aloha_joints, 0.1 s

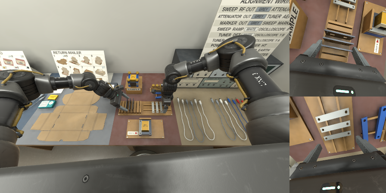R joints 93 20 -123 103 -58 -5 86, 481 -171 60, 0 0 -100, 100 -8 0, 110. L joints 81 33 -109 97 -37 8 58, 503 97 73, -5 -58 -82, -100 8 0, 95. Torso joints 786. Base. Head -4 54. Camera 123 -6 672, 58 -4 -81, -8 -100 0
[1.406, 0.574, -1.910, 1.691, -0.638, 0.145, 1.011, 0.87, 1.619, 0.345, -2.153, 1.801, -1.006, -0.080, 1.498, 1.00, 0.786, 0.000, 0.000, 0.000, -0.077, 0.944]

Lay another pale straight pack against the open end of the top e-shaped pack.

[1.430, 0.584, -1.897, 1.717, -0.657, 0.147, 1.032, 0.76, 1.619, 0.346, -2.153, 1.802, -1.006, -0.081, 1.499, 1.00, 0.786, 0.000, 0.000, 0.000, -0.077, 0.944]
